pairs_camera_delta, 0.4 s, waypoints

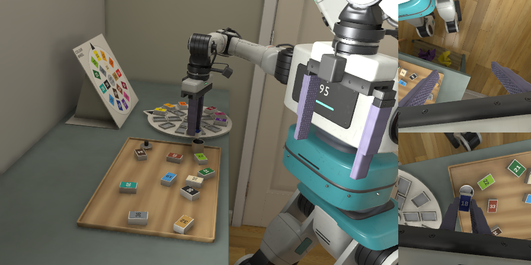R -17 -10 1156, -9 91 41, -39 35 -85, 26. L 214 29 622, -8 90 42, 40 41 -82, 128. Base. Camera 551, 8 -91 -41

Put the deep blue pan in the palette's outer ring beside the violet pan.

R: position x=+56 y=-47 z=+123 rotation rx=-1.1 ry=+15.2 rz=+6.3 grip=-4 | L: position x=+0 y=+0 z=+0 rotation rx=-0.1 ry=+0.0 rz=+0.0 | base forward=+0 left=+0 turn_left=+0.0
